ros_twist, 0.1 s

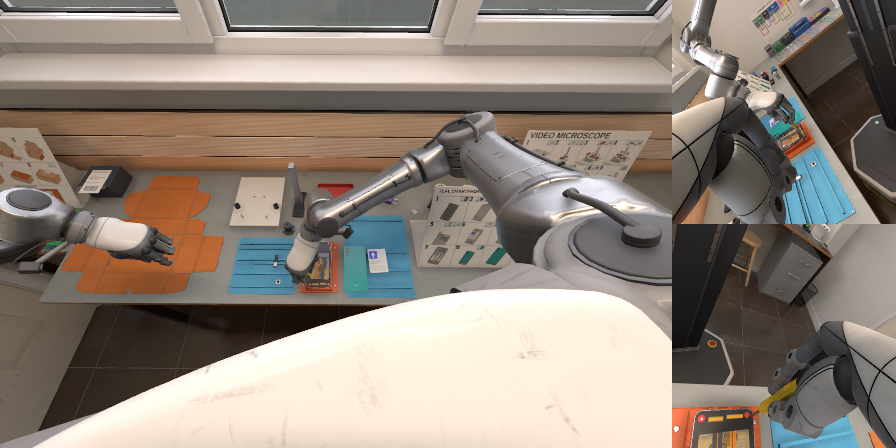R 370 -11 120, -1 3 -100, -65 76 2, 4, tips 17 38 134, 26 59 135, 8 58 135, -11 38 70. L 452 300 273, -6 -17 -98, 31 94 -17, 0, tips 23 -48 87, 19 -52 135, 6 -47 80, -11 -44 71. Base. Head -18 60. Camera 120 -19 828, 47 -16 -87, -31 -95 0

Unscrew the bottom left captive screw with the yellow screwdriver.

right_twist: {linear: {x: -0.005, y: 0.008, z: 0.004}, angular: {x: 0.04, y: 0.01, z: -2.00}}
right_gripper: {position: 0.000}
right_thumb: {thumb_x: 0.000, thumb_y: 0.000, thumb_z: 0.000}
right_index: {index_x: 0.000, index_y: 0.000, index_z: 0.000}
right_middle: {middle_x: 0.000, middle_y: 0.000, middle_z: 0.000}
right_ring: {ring_x: 0.000, ring_y: 0.000, ring_z: 0.000}
left_twist: {linear: {x: 0.000, y: 0.000, z: 0.000}, angular: {x: 0.00, y: 0.00, z: 0.00}}
left_gripper: {position: 0.000}
left_thumb: {thumb_x: 0.000, thumb_y: 0.000, thumb_z: 0.000}
left_index: {index_x: 0.000, index_y: 0.000, index_z: 0.000}
left_middle: {middle_x: 0.000, middle_y: 0.000, middle_z: 0.000}
left_ring: {ring_x: 0.000, ring_y: 0.000, ring_z: 0.000}
cmd_vel: {linear: {x: 0.000, y: 0.000}, angular: {z: 0.00}}
head: {pan: 0.00, tilt: 0.00}
